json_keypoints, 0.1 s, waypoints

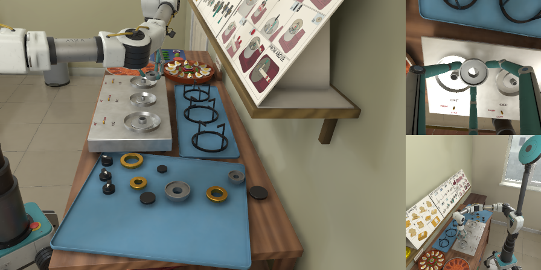R 660 -85 132, 0 0 -100, -86 -52 0, 57, tips 0 -34 199, 30 18 199, -30 17 199. Base. Camera -123 -1160 665, 61 59 -53, 72 -69 8
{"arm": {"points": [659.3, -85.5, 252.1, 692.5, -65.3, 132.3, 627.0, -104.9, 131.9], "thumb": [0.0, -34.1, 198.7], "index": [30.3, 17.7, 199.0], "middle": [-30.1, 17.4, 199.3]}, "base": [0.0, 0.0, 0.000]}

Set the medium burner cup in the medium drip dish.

{"arm": {"points": [657.2, -62.5, 250.4, 684.1, -46.1, 130.6, 631.1, -78.2, 130.3], "thumb": [0.0, -18.0, 195.1], "index": [9.3, 5.8, 193.3], "middle": [-8.9, 4.5, 193.3]}, "base": [-0.5, 0.4, 0.001]}
